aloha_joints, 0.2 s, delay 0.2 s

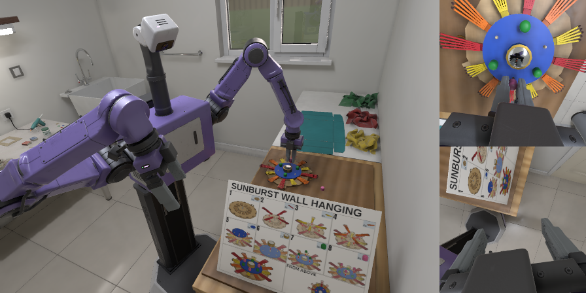R joints 149 69 72 117 -17 -118 51, 395 -244 405, 24 20 -95, 64 -77 0, 94. L joints 152 16 -33 124 15 -27 -112, 342 448 72, 0 0 -100, -97 -25 0, 15. Torso joints 712. Base. Camera 801 -499 791, -60 61 -52, 75 65 -9
[2.644, 0.282, -0.573, 2.172, 0.257, -0.477, -1.956, 0.16, 2.607, 1.210, 1.251, 2.042, -0.303, -2.063, 0.892, 1.00, 0.712, 0.000, 0.000, 0.000]

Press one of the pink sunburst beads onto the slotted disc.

[2.625, 0.299, -0.574, 2.167, 0.248, -0.454, -1.967, 0.00, 2.607, 1.210, 1.251, 2.041, -0.303, -2.063, 0.892, 1.00, 0.712, 0.000, 0.000, 0.000]
